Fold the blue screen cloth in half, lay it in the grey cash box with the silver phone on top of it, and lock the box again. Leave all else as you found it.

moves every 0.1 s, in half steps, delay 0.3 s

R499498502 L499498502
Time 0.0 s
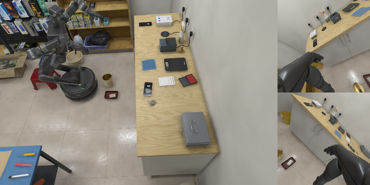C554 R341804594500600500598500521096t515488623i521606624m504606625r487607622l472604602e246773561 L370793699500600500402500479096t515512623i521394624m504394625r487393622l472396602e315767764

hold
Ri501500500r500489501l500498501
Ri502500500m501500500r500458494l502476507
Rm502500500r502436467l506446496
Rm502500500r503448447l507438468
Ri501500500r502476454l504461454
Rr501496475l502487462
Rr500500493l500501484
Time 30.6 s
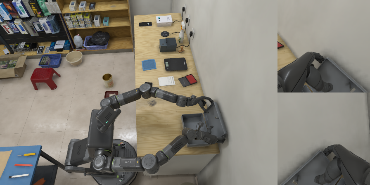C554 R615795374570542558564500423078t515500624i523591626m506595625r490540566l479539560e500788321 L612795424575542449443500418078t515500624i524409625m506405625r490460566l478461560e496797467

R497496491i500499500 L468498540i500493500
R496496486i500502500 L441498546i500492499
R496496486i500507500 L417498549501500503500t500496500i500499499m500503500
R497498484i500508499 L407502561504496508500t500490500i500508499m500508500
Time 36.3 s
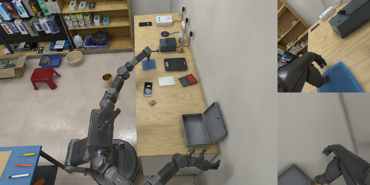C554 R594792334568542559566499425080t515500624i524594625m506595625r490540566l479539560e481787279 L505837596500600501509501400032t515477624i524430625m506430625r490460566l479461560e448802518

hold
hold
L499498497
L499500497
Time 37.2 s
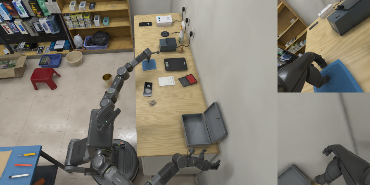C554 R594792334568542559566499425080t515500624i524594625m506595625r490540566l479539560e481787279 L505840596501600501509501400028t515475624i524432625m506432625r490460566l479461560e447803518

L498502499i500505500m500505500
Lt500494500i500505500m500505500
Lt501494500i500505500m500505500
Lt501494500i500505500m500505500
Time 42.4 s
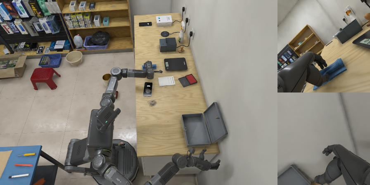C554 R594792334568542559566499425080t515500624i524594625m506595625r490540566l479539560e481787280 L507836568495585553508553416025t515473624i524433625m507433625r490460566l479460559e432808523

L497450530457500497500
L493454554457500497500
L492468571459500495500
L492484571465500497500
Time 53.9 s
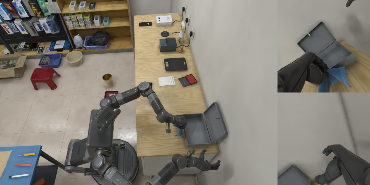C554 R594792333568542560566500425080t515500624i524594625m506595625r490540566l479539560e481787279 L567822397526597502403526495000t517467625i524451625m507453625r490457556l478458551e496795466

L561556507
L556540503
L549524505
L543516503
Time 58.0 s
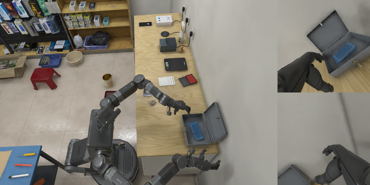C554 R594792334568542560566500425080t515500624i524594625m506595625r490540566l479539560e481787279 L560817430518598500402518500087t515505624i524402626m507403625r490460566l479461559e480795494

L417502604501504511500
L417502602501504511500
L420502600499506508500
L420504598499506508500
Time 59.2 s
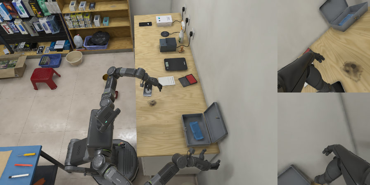C554 R594792334568542560566499425080t515500624i524594625m506595625r490540566l479539560e481787280 L512823490504600500400504508087t515505624i524402626m507403625r490460566l479461559e419808524

L473510531499500502500
L488502513
L495498503
hold
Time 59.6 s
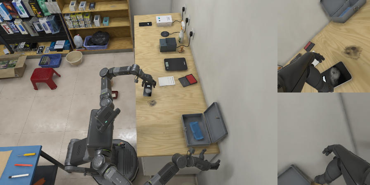C554 R594792334568542559566499425080t515500624i524594625m506595625r490540566l479539560e482788280 L502827502503600500400503509087t515505624i524402626m507403625r490460566l479461559e407811523

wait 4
L499496496
L498496493
hold
hold
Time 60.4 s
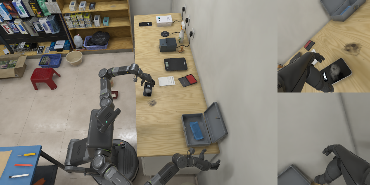C554 R594792334568542559566499425080t515500624i524594625m506595625r490540566l479539560e482787280 L501828503502600500400502509087t515505624i524402626m507403625r490460566l479461559e406811523

hold
L500508500
L499520502
L499534502
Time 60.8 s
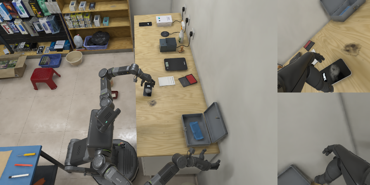C554 R594792334568542559566499425080t515500624i524594625m506595625r490540566l479539560e482787280 L501828502502600500400502509087t515505624i524402626m507403625r490460566l479461559e406811523

L501544503
L502544501
L500536500
L499522497
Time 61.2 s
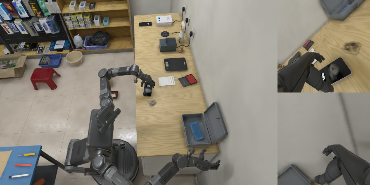C554 R594792334568542559566499425080t515500624i524594625m506595625r490540566l479539560e482787280 L501833503502600500400502509087t515505624i524402626m507403625r490460566l479461559e404811523

L498514499
hold
hold
hold
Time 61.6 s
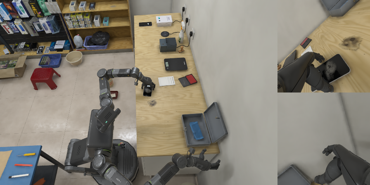C554 R594792334568542559566499425080t515500624i524594625m506595625r490540566l479539560e482787280 L501840503502600500400502509087t515505624i524402626m507403625r490460566l479461559e402811522

L499500497
L499504497
L497508497t500495500i500504500m500505500
L496510499
L498510499500502500500i500504500m500505500
L498510499t501492501i500504500m500506501
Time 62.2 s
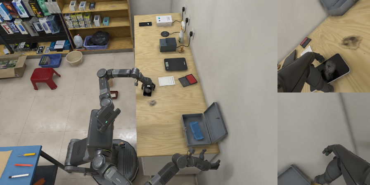C554 R594792334568542560566499425080t515500624i524594625m506595625r490540566l479539560e482787280 L502841503502600500400502509088t515505624i524402626m506403625r490460566l479461559e402811522

Li500504500
Li500504500
Li500504500m500505500
Lt500492501i500504500
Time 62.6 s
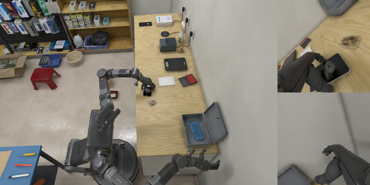C554 R594792334568542560566500425080t515500624i524594625m506595625r490540566l479539560e482787280 L502841503502600500401502510083t515505624i524409626m506405625r490460566l479461559e402810522

Li500499500m500505500
Lm500505501
Lt501497501m500506501
hold
Lm500505500
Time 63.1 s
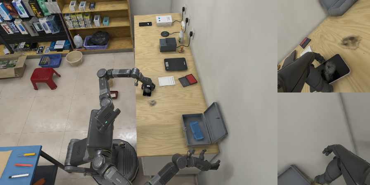C554 R594792334568542560566500425080t515500624i524594625m506595625r490540566l479539560e482787280 L502841503502600500401502510081t514504624i524409626m506407625r490460566l479461559e402810522

L496510501t501497501m500505500
Lt501497501
Lm500505500
Lt500499500m500505500
Lm500505500
Lm500505500
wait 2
Lt501493501i500501500m500502500
Lt501485502i499505500m500506500r500500497l500500498
Lt501477501i499509500m500510499
Lt501476501i499509500m500511499l501500497
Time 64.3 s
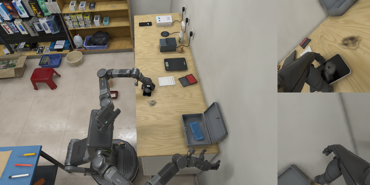C554 R594792334568542560566500425080t515500624i524594625m506595625r490540566l479539560e482787280 L502841503502600500401502510079t515505624i524409626m506412625r490460566l479461559e402810522

Lt501475500i500508500m500510499r500500497
Li500508500m500511499l501499498
Lr500500497l500500498
Lt501476500r500500497l500500498
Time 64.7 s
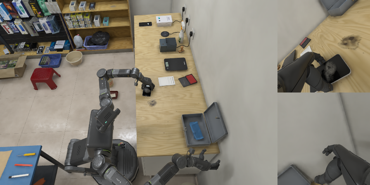C554 R594792334568542560566499425080t515500624i524594625m506595625r490540566l479539560e482787280 L501841503501600500400501510072t515501624i523414626m506414625r491460562l479460556e402810522

Ll500500498
Lr499500497l500499498
L500498500
Lr500499498l500499498
hold
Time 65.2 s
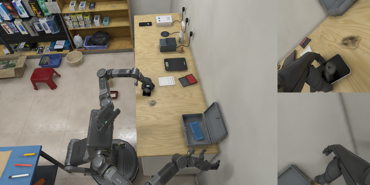C554 R594792334568542560566499425080t515500624i524594625m506595625r490540566l479539560e482787280 L501841503502600500400502510072t515502624i524414626m507414625r491460559l479460554e402810522

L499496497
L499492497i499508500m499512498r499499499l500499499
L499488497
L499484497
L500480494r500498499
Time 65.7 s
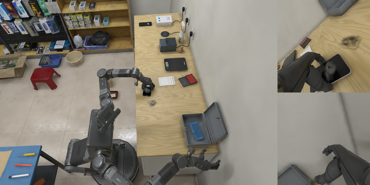C554 R594792334568542559566499425080t515500624i524594625m506595625r490540566l479539560e482787280 L502841503502600500400502510072t515501624i524414626m507414625r491459557l479459552e402811522

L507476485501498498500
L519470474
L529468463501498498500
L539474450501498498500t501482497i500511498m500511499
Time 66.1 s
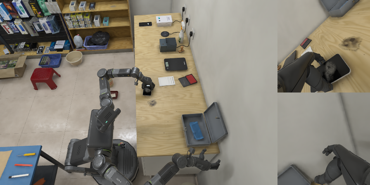C554 R594792334568542559566499425080t515500624i524594625m506595625r490540566l479539560e482787280 L502838503502600499400502510072t515501624i523414626m506414625r490458556l478458551e404810523

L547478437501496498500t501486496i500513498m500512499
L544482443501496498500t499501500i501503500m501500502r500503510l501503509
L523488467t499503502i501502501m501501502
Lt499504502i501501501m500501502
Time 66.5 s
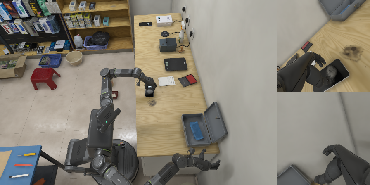C554 R594792334568542559566499425080t515500624i524594625m506595625r490540566l479539560e482787280 L509833494504600500400504508031t516474623i523426625m506429623r490457556l478458551e416809524

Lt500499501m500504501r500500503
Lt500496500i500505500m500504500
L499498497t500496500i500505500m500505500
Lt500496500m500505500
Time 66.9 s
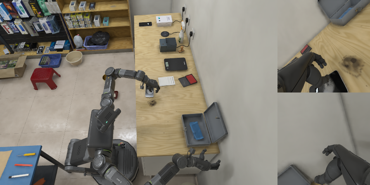C554 R594792334568542560566499425080t515500624i524594625m506595625r490540566l479539560e482787280 L514831489504600500400504506027t515474624i524431625m506433625r490460565l479461560e421808524

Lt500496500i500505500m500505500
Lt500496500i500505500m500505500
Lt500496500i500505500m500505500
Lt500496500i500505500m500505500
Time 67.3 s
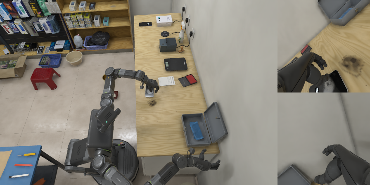C554 R594792334568542559566499425080t515500624i524594625m506595625r490540566l479539560e482787280 L514831489504600500400504506017t515470624i524436625m506438625r490460566l479461560e421808524

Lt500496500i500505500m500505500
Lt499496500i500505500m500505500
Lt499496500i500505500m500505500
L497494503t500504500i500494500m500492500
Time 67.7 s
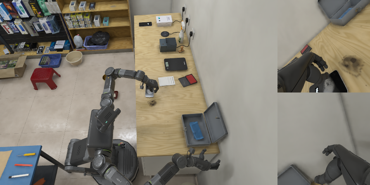C554 R594792334568542559566499425080t515500624i524594625m506595625r490540566l479539560e482787280 L514831489504600500400504506007t516465624i524442625m506444625r490460566l479461560e421808524

L489488515t500511500i500486500m500485500
L478482531499500502500t500517500i500483500m500484499
L466478546t500519500i500483500m500482500
L465482552499498502500t500519500i500482500m500481500
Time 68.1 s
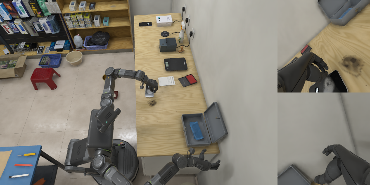C554 R594792334568542559566499425080t515500624i524594625m506595625r490540566l479539560e482787280 L514830489504600500400504506004t515464624i524444626m506445625r490460566l479461560e420808524

L471492543t500519500i500481500m500479501
L483498528501500503500t500518500i500481500m500480500
L491500510t500516500i500484500m500484500
hold
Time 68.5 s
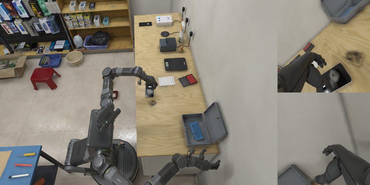C554 R594792334568542560566499425080t515500624i524594625m506595625r490540566l479539560e482787280 L507827499503600500400503505049t515486625i524421626m506421625r490460566l479461560e412809524

L499498497
hold
hold
L496508499
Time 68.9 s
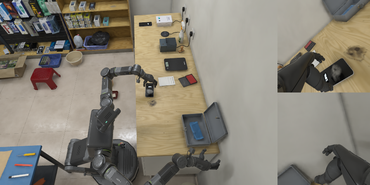C554 R594792334568542559566499425080t515500624i524594625m506595625r490540566l479539560e482787280 L506828501502600500400502506087t515504625i524402626m507403626r490460566l479461560e411809524

L496520499
L494534498498498499500
L495544496
L497544497
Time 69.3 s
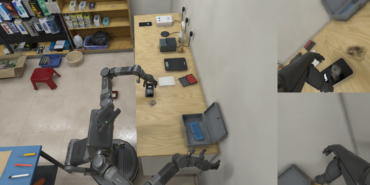C554 R594792334568542559566499425080t515500624i524594625m506595625r490540566l479539560e482787280 L506830501502600500400502506088t515505625i524402626m507402626r490460566l479461560e410809523

L498536499
L498524499
L496514499
L499504497
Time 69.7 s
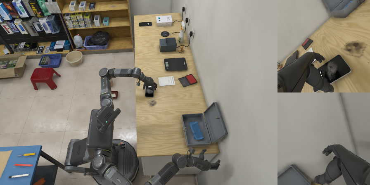C554 R594792334568542559566499425080t515500624i524594625m506595625r490540566l479539560e482787280 L505839501502600499400502505088t515505625i524402626m507402626r490460566l479461560e406809523

hold
hold
hold
L498500499t500496501i499501500m500502500l500500499
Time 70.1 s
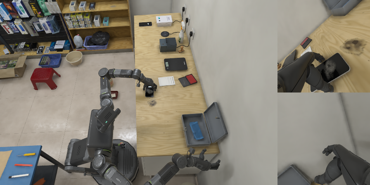C554 R594792334568542559566499425080t515500624i524594625m506595625r490540566l479539560e482787280 L505841501502600499400502505088t515505625i524402626m507402626r490460566l479461560e406809523

L498504499t500491502i499503501m500504500r500500498l500500498
L498506499t501485502i499506501m500507500r500500497l500500497
L498508499t501478502i500509502m500509500l501500497
Li500507501r500500497
L500510500t501479501i500506500m500506500r500500497l501499498
Lt501481500m500505500l501500498
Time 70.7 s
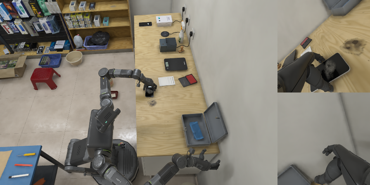C554 R594792334568542560566499425080t515500624i524594625m506595625r490540566l479539560e482787280 L505841501502600499400502505080t514502625i523407627m506407625r490460563l479461557e406809523

Li500504500r500500497l500500498
L500510500t501481500i500505500m500506500l500500498
Lr500499497l500500498
Lt500481499m500506499l500499498
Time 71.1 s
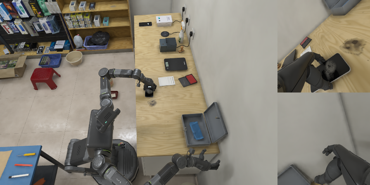C554 R594792334568542560566500425080t515500624i524594625m506595625r490540566l479539560e482787280 L505841501501600499400501505073t515498625i523410627m506410625r490460560l479461554e406809523

Li500506500m500507499r500499498
hold
L500498500500500500500t500490501i500503500m500503500
L500496500501500498500t500500501i500499500m500500501r500500501l500501501
L500494500t500502500m500499500
L498488499501500496500t500502500i500498500m500498500
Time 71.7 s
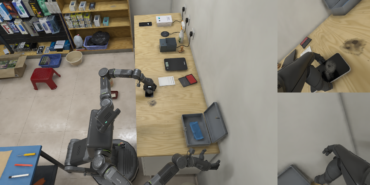C554 R594792334568542560566499425080t515500624i524594625m506595625r490540566l479539560e482788280 L505841501500600499400500505072t515498625i524410626m507410625r490459557l479460552e407809523

L499478497501502496500t500502501i500498501m500498500
L499464497t500503500i500497500m500497500
L499456497t500503500i500497500m500493500r500500502l501500502
L499450497t500502499i500496499m500493500r500502503l500500503
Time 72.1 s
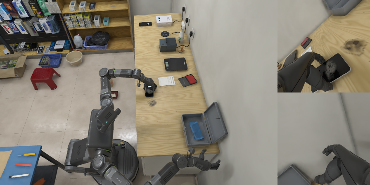C554 R594792334568542559566499425080t515500624i524594625m506595625r490540566l479539560e482787280 L505839501502600500400502505078t515501625i524408627m507408625r490459558l478461553e406809523

L498454499501500498500t500502499i500496499r500501506
L498466499t500502499i500496499
L499480497l500500502
L499490497r500500502
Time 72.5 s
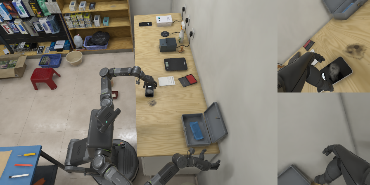C554 R594792334568542559566499425080t515500624i524594625m506595625r490540566l479539560e482787280 L506830501503600500400503506086t515503625i524403626m507401626r491461561l478461556e409809523

hold
Lr500500501l501500502
hold
hold
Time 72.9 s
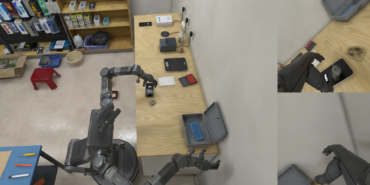C554 R594792334568542559566499425080t515500624i524594625m506595625r490540566l479539560e482787280 L506827501503600500400503506089t515505624i524401626m507401626r491460565l479461558e410809523

L498508499l500500501
L496520499499498502500
L496536499
L496544499
L496544499
L496536499
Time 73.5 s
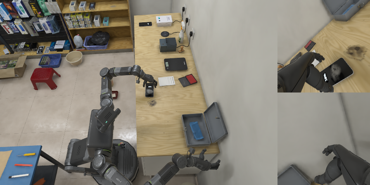C554 R594792334568542559566499425080t515500624i524594625m506595625r490540566l479539560e482787280 L505831501503600500400503505089t515505624i524401626m507401626r491460566l479461559e408809523

L497524497499500502500
L499514497
hold
hold
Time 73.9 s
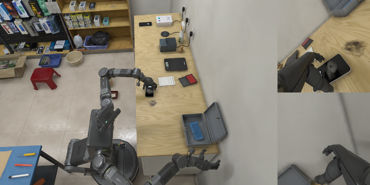C554 R594792334568542559566499425080t515500624i524594625m506595625r490540566l479539560e482787280 L505840501502600500400502505089t515505624i524401626m507401626r491460566l479461559e406808523

hold
L498500499
L498504499m499500500
L498508499t500495500i500504500m499505500
L498512499
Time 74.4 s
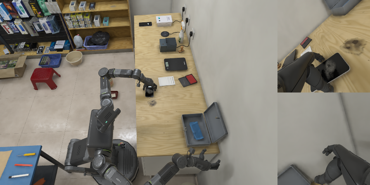C554 R594792334568542559566499425080t515500624i524594625m506595625r490540566l479539560e482787280 L505841501502600499400502505089t515505624i524401626m507401625r491460566l479461559e406808523

Li500504500m500505500
Lt501492501i500504500
Lt501491501i500504500m500506501
L498510499i500504500
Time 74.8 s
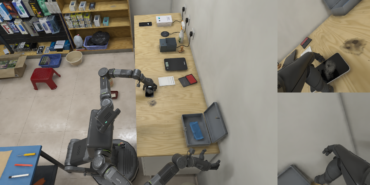C554 R594792334568542560566500425080t515500624i524594625m506595625r490540566l479539560e482787280 L505841501502600500400502505087t514506623i524406626m506401625r491460566l479461559e406808523

Li500504500
Lt501492501i500499500
Lt501492501
Lm500501500
L496508501
hold
L498510499t500492501
